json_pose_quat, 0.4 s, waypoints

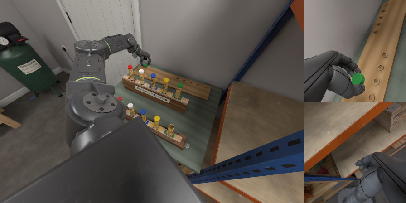R 263 -329 105, -14 87 -48, 76 -21 -62, 81, tips 13 -10 103, 18 89 104, 3 90 105, -11 90 102, -24 88 86. L 470 646 106, 0 0 -100, -99 16 0, 21, tips 13 -23 104, 20 -56 105, 5 -56 105, -9 -34 50, -18 -33 45. Base. Head 53 53. Camera 96 61 595, 36 49 -80, 80 -60 0
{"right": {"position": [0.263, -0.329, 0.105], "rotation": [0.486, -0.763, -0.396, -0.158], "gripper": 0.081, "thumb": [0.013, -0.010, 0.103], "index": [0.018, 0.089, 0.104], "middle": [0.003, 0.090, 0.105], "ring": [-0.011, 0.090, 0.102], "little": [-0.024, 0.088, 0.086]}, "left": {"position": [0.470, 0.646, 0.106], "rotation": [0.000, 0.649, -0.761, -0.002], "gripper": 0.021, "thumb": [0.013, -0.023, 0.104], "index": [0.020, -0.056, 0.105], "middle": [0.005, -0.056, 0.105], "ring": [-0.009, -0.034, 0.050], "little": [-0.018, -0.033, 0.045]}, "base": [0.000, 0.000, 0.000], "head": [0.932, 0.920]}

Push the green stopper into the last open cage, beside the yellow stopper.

{"right": {"rotation": [0.486, -0.763, -0.397, -0.159]}, "left": {"position": [0.451, 0.596, 0.201], "rotation": [0.001, 0.517, -0.856, -0.002], "gripper": 0.006, "thumb": [0.013, -0.031, 0.102], "index": [0.019, -0.052, 0.104], "middle": [0.005, -0.051, 0.104], "ring": [-0.008, -0.036, 0.047], "little": [-0.018, -0.034, 0.044]}}
